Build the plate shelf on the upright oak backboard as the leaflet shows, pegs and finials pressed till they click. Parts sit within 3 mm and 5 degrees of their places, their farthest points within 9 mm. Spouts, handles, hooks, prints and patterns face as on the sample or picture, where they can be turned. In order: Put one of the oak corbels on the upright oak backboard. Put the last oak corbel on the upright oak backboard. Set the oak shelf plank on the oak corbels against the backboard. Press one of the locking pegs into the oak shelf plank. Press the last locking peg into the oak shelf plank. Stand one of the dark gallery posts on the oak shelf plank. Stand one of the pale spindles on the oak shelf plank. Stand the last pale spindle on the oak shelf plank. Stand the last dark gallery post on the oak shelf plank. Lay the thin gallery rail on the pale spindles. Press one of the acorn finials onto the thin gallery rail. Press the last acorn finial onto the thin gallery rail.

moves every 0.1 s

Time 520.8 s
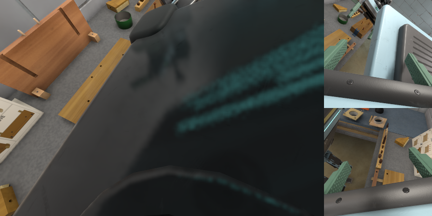C570 R460515301471546416407465512110e513554366 L461485253525531592592462488110e413507146 E432570

hold
R499501504500503499500 L495504497499498501500
R498504511499508498500 L487510493498495501500
R497506518498512497500 L479515488496492501500
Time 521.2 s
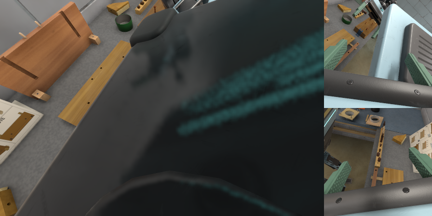C569 R459516304466546418408467520110e516555367 L457487251521533592592463493110e413508143 E432569

R496508523498516496500 L474519485494490502500
R496509525498517496500 L471521483494489502500
R495509526498518496500 L470521482494489502500
R495509526498518496500 L469521482494489502500
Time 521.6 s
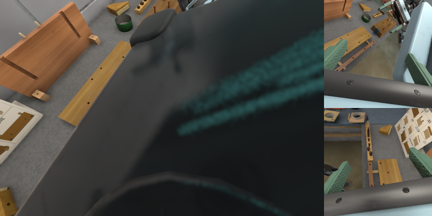C569 R457520315449546427414473544110e529555369 L445496244505541591593465511110e416512134 E432569

R495509527498518496500 L470521483495489502500
R496510527498517495500 L470521483495489502500
R496509527498517495500 L470520482494488502500
R495509527498518496500 L470520482494488501500
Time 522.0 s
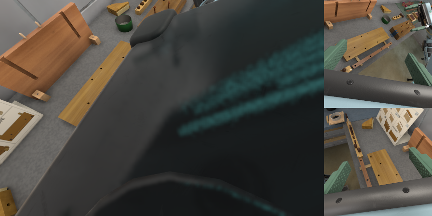C569 R455524326435548441427480565110e543553369 L432505236488548587591469529110e420517125 E432569

R496510527498518496500 L471520482494489501500
R497510527498518496500 L470520482494489502500e511506483
R497509528498518496500e517498497 L470520482494489502500
R497510528498518495500 L470520481495488502500
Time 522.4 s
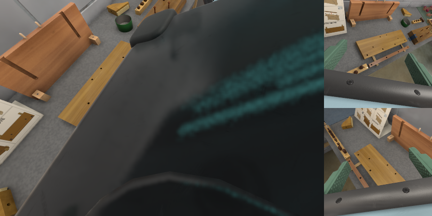C569 R454528338424550459446487583110e551553368 L419514229474555580585475546110e424520118 E432569

R497510528498518495500 L471520481495488502500
R497510528498518496500 L471520481494489501500
R497510528498518496500 L470520481494489501500
R497510528498518495500 L470520481494488502500
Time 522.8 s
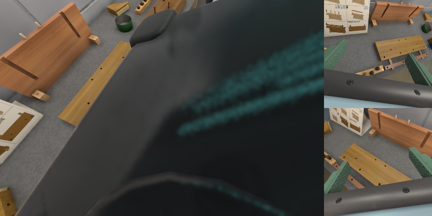C569 R453532349419554475465492593110e554554367 L408522221462559571578480559110e427524114 E432569

R498510528498518495500 L471520481494488502500
R498509528498518496500 L471520481494489502500
R498510529498518496500 L471520481495489502500
R499510528498518496500 L471519480495488502500
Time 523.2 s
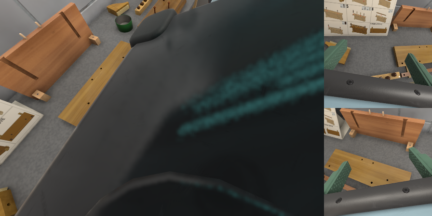C569 R452537363420559497494497600110e556553366 L394531212447564556566489574110e429527111 E432569

R499510528498518496500 L471520480494488501500
R499510528498518496500 L471520480494489501500
R499510528498518495500 L471519480495489502500
R499508524498516496500 L475517482495490502500
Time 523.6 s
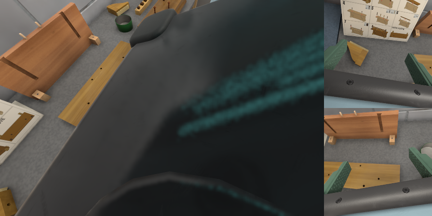C569 R452541373425564514517499598110e558548367 L383539205439566543554495584110e430530110 E432569

R500507520499513497500 L479514485496491501500
R500505514499509498500 L486510490497494501500
R500502507 L494504496
hold
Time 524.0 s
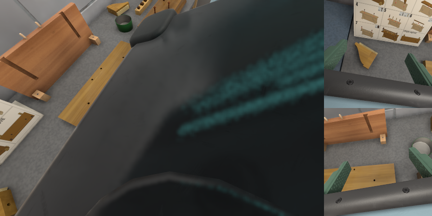C569 R452543380429567523531500595110e559542367 L376543200434567535547500588110e430531110 E432569

hold
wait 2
R500499499 L500499500
R500492499e501491500 L501492500e498499502
R501482499e504479499 L501482500500500501500e496499505
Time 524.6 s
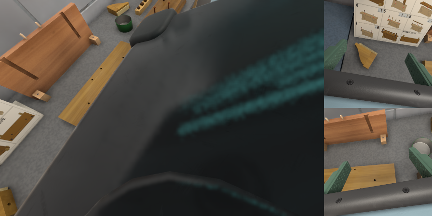C569 R452542379429567523530500595110e559542367 L376541201434567535547500588110e429532111 E432569

R501473500501500501500e507466498 L501474500e496495506
R500469500e512452496 L501471499e498490506
R500472499e516437493 L500472499500500500500e498490507
R500476500e517433490 L500477500e499492507
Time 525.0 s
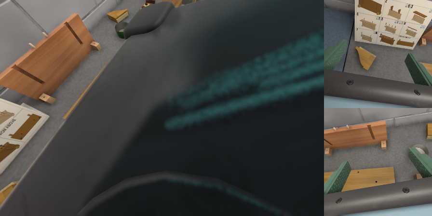C569 R447540382428565524531500595110e558535368 L371541203433566535547500588110e422541116 E432569

R497489498e512437490 L499486500e501495507
R496496500499500499500e506450492 L498496501500500499500e503498506
R497503501499500499500e502474496 L498503501e502503505
L499505501499499499500
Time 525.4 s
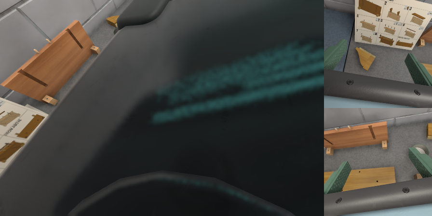C569 R440548384429567523531500595110e556521367 L365547205434567535547500588110e417547120 E432569

hold
L500496500
hold
E506498
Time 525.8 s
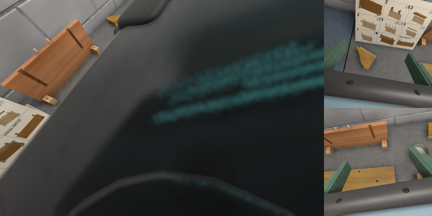C569 R441547384429567523531500595110e556521367 L365547205434567534547500589110e417548121 E432569

E525492
E555482
E589472
E619462
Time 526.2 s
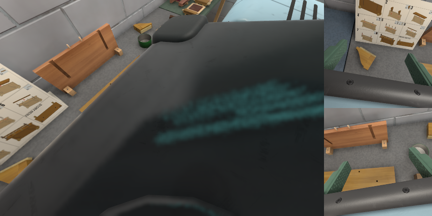C565 R479548392437567539553500585110e587522347 L362548237444567549567500575110e392549143 E446564

L500500500 E639456
E649452
E646453
E631458
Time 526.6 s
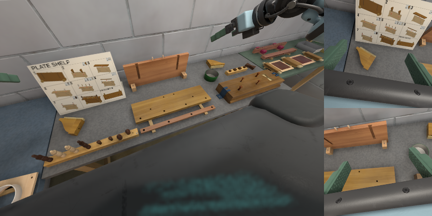C553 R576552371472567569592500538110e637526272 L391552313483567572598500522110e360553219 E482553

E606466
E572477
hold
hold
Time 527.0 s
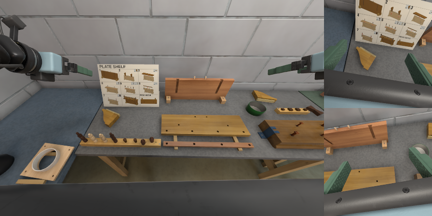C548 R615554341493567574600500509110e644528228 L421554340506567574600500492110e363555260 E499547

hold
hold
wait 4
B501498500
B502494500
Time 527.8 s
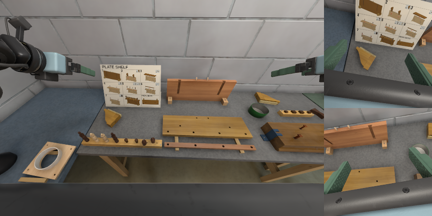C547 R617554339495567574600500507110e644528226 L423554342507567574600500490110e364555262 E500547

B503491500
B504489499
B505486499
B506483499
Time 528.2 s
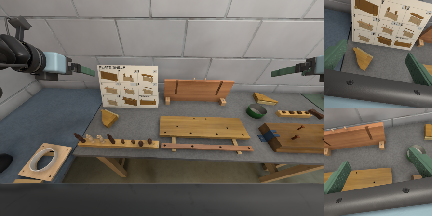C547 R617554339495567574600500507110e644528226 L423554342507567574600500490110e364555262 E500547

B507481499
B507479499
B508476499
B509473499
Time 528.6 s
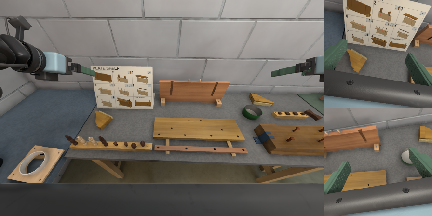C547 R617554339495567574600500507110e644528226 L423554342507567574600500490110e364555262 E500547

B510471499
B511470499
B512468499
B512466499
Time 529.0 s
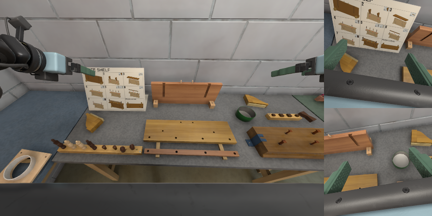C547 R617554339495567574600500507110e645528226 L423554342507567574600500490110e366555263 E500547

R500500500 B512465498
B513464498
B513462498
B514461499
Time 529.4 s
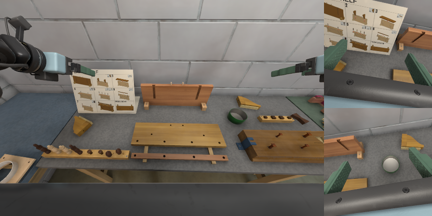C547 R617554339495567574600500507110e644528226 L423554342507567574600500490110e364555262 E500547

B514460499
B514460498
B514460498
B514460498
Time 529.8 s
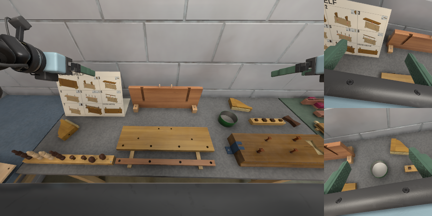C547 R617554339495567574600500507110e644528226 L423554342507567574600500490110e364555262 E500547

B514460498
B514459498
B514460499
B514461499
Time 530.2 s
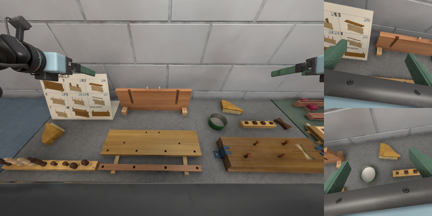C547 R617554339495567574600500507110e644528225 L423554342507567574600500490110e364555262 E500547

B513462498
B513463498
B513465498
B512466499
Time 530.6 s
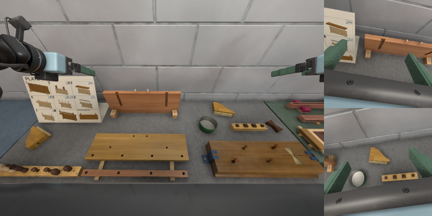C547 R617554339495567574600500507110e646528226 L423554342507567574600500490110e366555263 E500547

B511467499
B510469499
B510472499
B510474499
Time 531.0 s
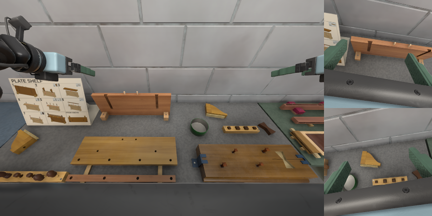C547 R617554339494567574600500507110e643528226 L423554342507567574600500490110e364555262 E500547

B509476499
B508478499
B507480499
B506483499
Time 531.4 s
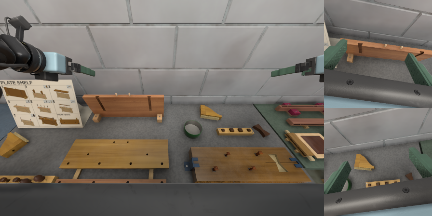C547 R617554339494567574600500507110e644528225 L423554342507567574600500490110e364555262 E500547

B504486499
B504489499
B503491500
B502494500
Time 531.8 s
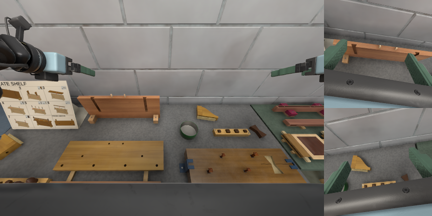C547 R617554339495567574600500507110e644528226 L423554342507567574600500490110e364555262 E500547

hold
hold
hold
hold
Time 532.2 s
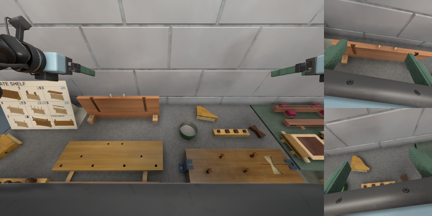C547 R617554339495567574600500507110e644528226 L423554342507567574600500490110e364555262 E500547

hold
R500502500 L499501500
R496511498502501500500 L491506497498503503500
R490521497504503500500e504518496 L481512493496507507500
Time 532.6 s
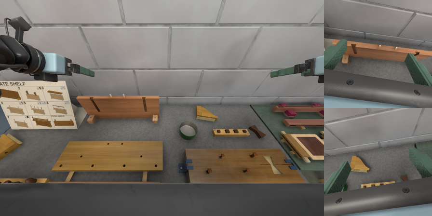C547 R616556338495566575600500507110e644531225 L421555341507568573599502489110e363555261 E500547

R486531496506504499500e502509494 L473517491494510510500
R484534495507504499500e501504494 L468519490493512512500
R480535495506503500500 L466521489493512513500
R477532496505502500500 L465522488492512513500
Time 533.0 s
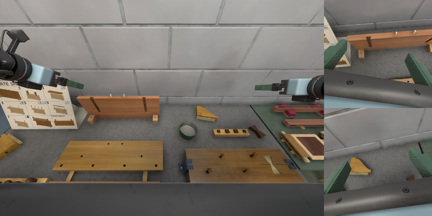C547 R609570337499559581600499502110e645536224 L408563338506575565594517472110e358552249 E500547

R474525498 L465522488492512513500
R470515501499500500500e497570525 L464521489492513513500
R465506504495498500500e488579538 L465521489492513513500
R460499506493497501500 L465521489493512512500
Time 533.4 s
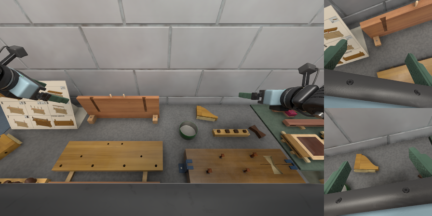C547 R596577337499560580600499502110e644561234 L393572332502583555583529452110e354549238 E500547

R461495507493496500500 L464520489493512513500
R467497505493496500500 L464522489492512513500
R480497503 L464521489492512513500
R492499501 L464521488492512513500
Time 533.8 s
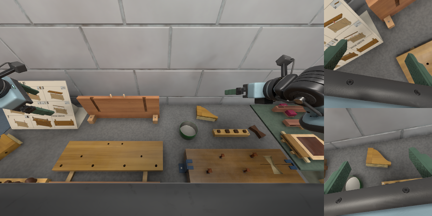C547 R582575339495566575600500507110e636573251 L380580328496588547568537437110e354546231 E500547

L464521488493513513500
L463520489493513513500
L463521489492512514500
L463520489492512514500
